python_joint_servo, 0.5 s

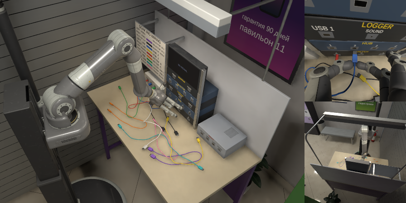R joints -15 57 7 110 39 -40 77, 701 179 101, 71 3 -70, 13 -99 9, 7, tips 0 -17 159, 30 96 176, 0 13 160, -30 95 176. Torso joints 952. Camera 146 -994 1338, 25 68 -69, 94 -35 0
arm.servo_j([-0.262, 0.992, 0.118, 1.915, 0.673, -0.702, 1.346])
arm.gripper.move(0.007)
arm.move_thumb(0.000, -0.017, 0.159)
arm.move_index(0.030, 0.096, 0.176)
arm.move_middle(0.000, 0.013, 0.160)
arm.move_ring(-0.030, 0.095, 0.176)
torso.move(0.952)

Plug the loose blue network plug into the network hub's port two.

arm.servo_j([-0.115, 1.037, 0.211, 1.958, 0.443, -0.868, 1.513])
arm.gripper.move(0.000)
arm.move_thumb(0.000, -0.012, 0.155)
arm.move_middle(0.000, 0.005, 0.156)
arm.move_ring(-0.030, 0.096, 0.176)
